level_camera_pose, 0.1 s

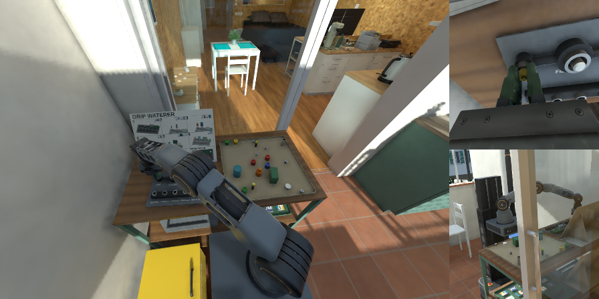R -342 637 425, 0 100 -1, 100 0 7, 12. Base. Head -7 47. Camera 693, 0 73 68, 100 0 0
R415659356500600499600500507012 B500500500 E500500

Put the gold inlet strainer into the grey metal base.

R415659356500600499600500507034
